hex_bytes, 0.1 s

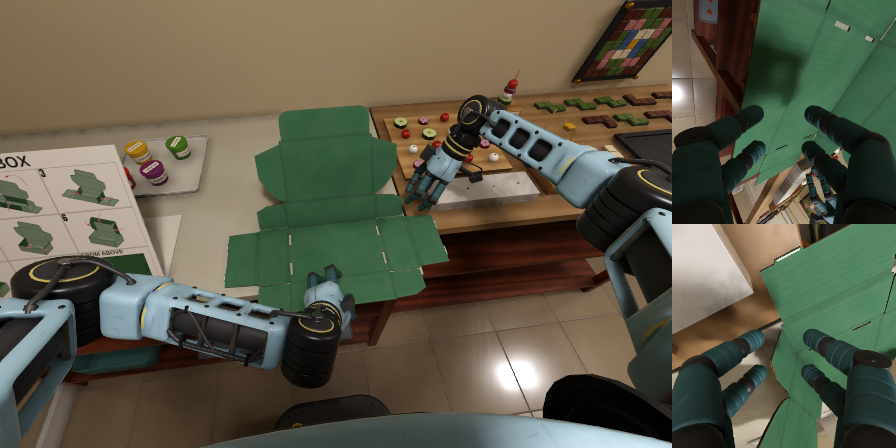R 195 538 462, -40 90 -15, -22 -25 -94, 32, tips 18 -24 131, 19 24 131, -19 24 131, -19 -24 131. L -3 547 226, 13 75 65, -40 -56 72, 34, tips 19 25 131, 19 -25 131, -19 -25 131, -19 25 131. Base. Head -7 55. Camera 604, 0 82 58, 100 0 0

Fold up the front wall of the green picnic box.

8137F483A800800800B5480080080080080080080080080080080080081F7A87F77ED80A8DEB1B800800800800800800800800800800800800800800800800800
